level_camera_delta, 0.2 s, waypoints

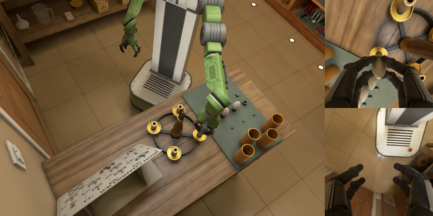R -106 1327 1139, -1 100 0, 92 0 -39, 70, tips 18 -43 147, 18 43 147, -18 43 147, -18 -43 147. L 274 1048 473, 0 100 0, -87 0 49, 8, tips 19 12 146, 18 -12 147, -18 -13 146, -18 13 146. Base. Camera 2029, 7 88 48, 100 -8 0

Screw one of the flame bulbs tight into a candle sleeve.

R500500500500500500501t500500500i500500500m500500500r500500500 L500499500500502500502t500501500i500499500m500499500r500501500 B500500500
